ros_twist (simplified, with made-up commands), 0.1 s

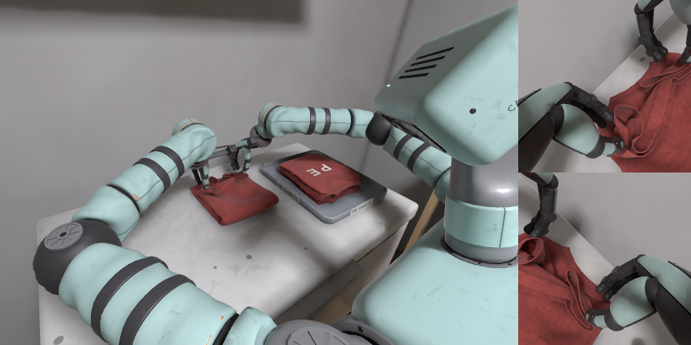R 666 -49 50, -4 16 -99, 99 14 -2, 23, tips 12 22 105, 18 57 105, 3 58 105. L 654 76 49, -5 -15 -99, -99 14 2, 22, tips 13 -22 105, 18 -57 106, 3 -57 106. Base. Camera 99 325 447, 67 -53 -51, -60 -80 5

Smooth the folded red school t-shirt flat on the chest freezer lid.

right_twist: {linear: {x: -0.014, y: -0.001, z: 0.046}, angular: {x: 0.02, y: -0.16, z: -0.04}}
right_gripper: {position: 0.015}
right_thumb: {thumb_x: 0.000, thumb_y: 0.036, thumb_z: 0.000}
right_index: {index_x: 0.000, index_y: -0.038, index_z: 0.000}
right_middle: {middle_x: 0.000, middle_y: -0.043, middle_z: -0.004}
left_twist: {linear: {x: -0.017, y: 0.003, z: 0.045}, angular: {x: 0.01, y: -0.15, z: -0.01}}
left_gripper: {position: 0.013}
left_thumb: {thumb_x: 0.000, thumb_y: -0.032, thumb_z: 0.004}
left_index: {index_x: 0.000, index_y: 0.039, index_z: 0.004}
left_middle: {middle_x: 0.000, middle_y: 0.047, middle_z: 0.000}
cmd_vel: {linear: {x: 0.000, y: 0.000}, angular: {z: 0.00}}
